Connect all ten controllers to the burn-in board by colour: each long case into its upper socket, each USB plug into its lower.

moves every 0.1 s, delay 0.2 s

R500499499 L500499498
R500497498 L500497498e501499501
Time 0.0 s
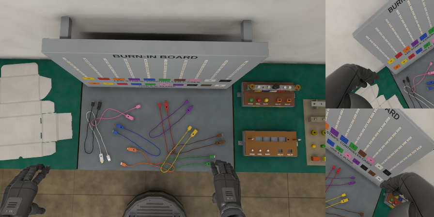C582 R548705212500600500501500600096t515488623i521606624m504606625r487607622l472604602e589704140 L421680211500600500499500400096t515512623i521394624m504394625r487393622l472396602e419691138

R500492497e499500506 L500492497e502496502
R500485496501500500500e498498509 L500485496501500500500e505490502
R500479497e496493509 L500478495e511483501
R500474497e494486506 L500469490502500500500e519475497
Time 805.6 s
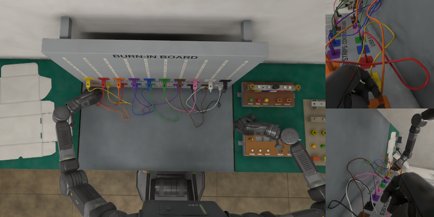C582 R597782273466559574409500458016t517525606i517569608m507544574r490540566l479539560e657729180 L418803310502559581400502502005t518467607i518441608m506455563r490457556l478458551e413762201

L500499506t501489495i502511494
L500499505t501487494i502513493
L500499505498500503500t502485492i503515491
L500499505498500506500t502483491i504516490
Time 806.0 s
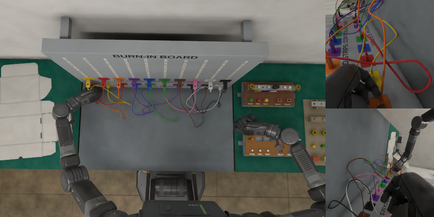C582 R597782273466559574409500458016t517525606i517569608m507544574r490540566l479539560e657729180 L419803313505559581400503503005t518467607i518441608m506455563r490457556l478458551e414761205

L500499505498500509500t502482490i504518489
L500499505498500509500t502481489i504519488
L500499505497500502500
L500499506497500494500
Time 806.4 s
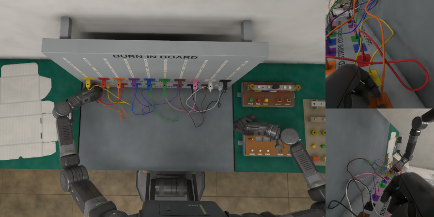C582 R597782273466559574409500458016t517525606i517569608m507544574r490540566l479539560e657729180 L418803314500560580400495504004t518467607i518441608m506455563r490457556l478458551e414760206

L500499506498500497500
L500500507499500503500e498495505
L500500507499500502500
L500500507499500495500
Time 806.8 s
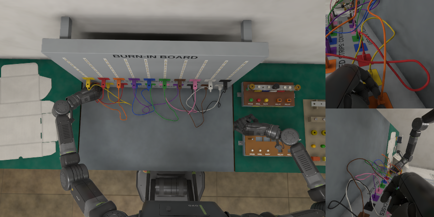C582 R597782273466559574409500458016t517525606i517569608m507544574r490540566l479539560e657729180 L419803314502562579400497505004t518467606i519441608m506455563r490457556l478458551e414760208

L500499508499499496500
L500499508499499501500
L500499507
L500499506500500502500
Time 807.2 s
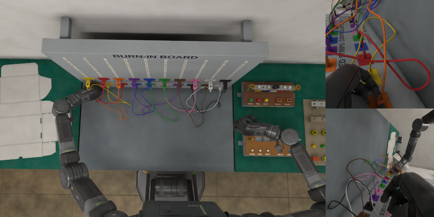C582 R597782273466559574409500458016t517525606i517569608m507544574r490540566l479539560e657729180 L419803315503562578400499505004t519467606i519441608m506455563r490457556l478458551e414759209

hold
L500499506
hold
hold
hold
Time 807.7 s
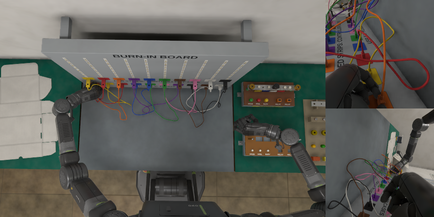C582 R597782272466559574409500458016t517525606i517569608m507544574r490540566l479539560e657729180 L419803315502562578400497505004t519467606i519441608m506455563r490457556l478458551e414758209

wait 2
L500499508500499502500
L500499509500499504500
L500499510500500502500
L500500511500500498500
hold
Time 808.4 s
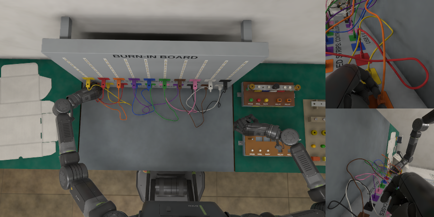C582 R597782272466559574409500458016t517525606i517569608m507544574r490540566l479539560e657729180 L419803315500562578400494505005t520467606i519441608m506455563r490457556l478458551e414758209

L500500511500499498500
hold
L500500507
hold
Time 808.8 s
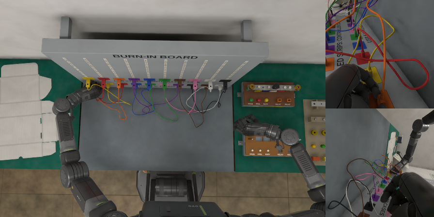C582 R597782272466559574409500458016t517525606i517569608m507544574r490540566l479539560e657729180 L419803316502562579400497505005t519467606i519441608m506455563r490457556l478458551e415758211

L500500506
L500500501501499496500
L499499498502498493500
L500500499501499494500
hold
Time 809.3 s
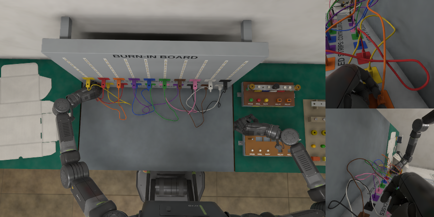C582 R597782273466559574409500458016t517525606i517569608m507544574r490540566l479539560e657729180 L419803316503560580400501504004t519467606i519441608m506455563r490457556l478458551e415759210

L501499501500500499500t501482490i503517489
Lt502481489i504519488
hold
hold
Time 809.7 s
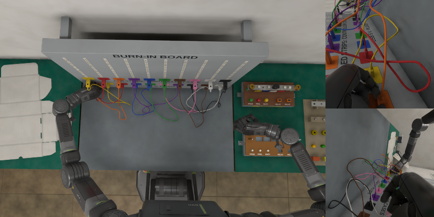C582 R597782273466559574409500458016t517525606i517569608m507544574r490540566l479539560e657729180 L419803316505560580400503503004t518467606i519441609m506455563r490457556l478458551e415759210

hold
Lt501488494i502512493
Lt500498499i500502499
Lt500501500i500499500
Lt500502500i500498500
Lt500503501i500498500
Lt500503501i500497500
Lt499507500i499492500m500501503r500502502l500501502
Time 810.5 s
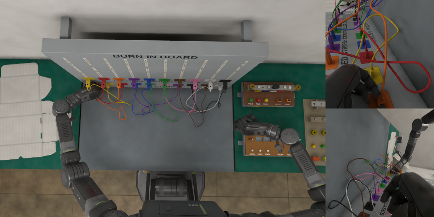C582 R597782273466559574409500458016t517525606i517569608m507544574r490540566l479539560e657729180 L419803316505560580400503503007t518469607i518439609m506455563r490457556l478458551e415759210

Lt499507500i499492499m500502507r500501504l500501503
Lt499503499m500502507r500503504l501502506
Lm500500507r500501505l501501503
L499499496m500500505r500500504
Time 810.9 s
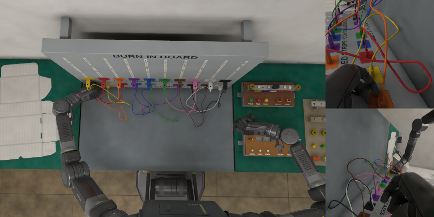C582 R597782273466559574409500458016t517525606i517569608m507544574r490540566l479539560e657729180 L419803316505560580400503503017t517476607i517432608m506456568r490458559l478459553e415759210

L498497488r500500504l500500502
L496494479r500500502
L494490470r500500502
L490486465r500500502l500500502
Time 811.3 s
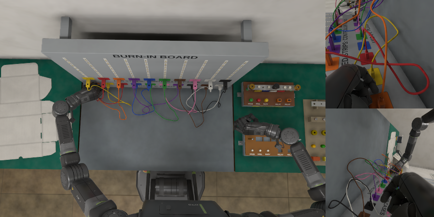C582 R597782273466559574409500458016t517525606i517569608m507544574r490540566l479539560e657729180 L418803314504560580400503503017t517475606i517430608m506457574r490459564l478460557e414760208

L484482461500499500500
L479480458500497500500e476488453
L477479453500494500500
L479479449501491501500l501501501
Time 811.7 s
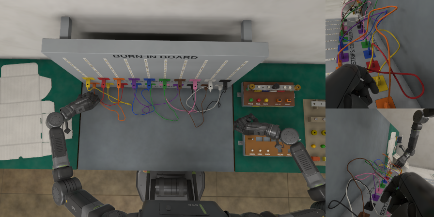C582 R597782273466559574409500458016t517525606i517569608m507544574r490540566l479539560e657729180 L414797300503560580400503502017t517475606i517430608m506457574r490460566l478460559e407760193

L483480447501488501500
L487481446501487502500
L488483446500488502500
L490486450500490502500
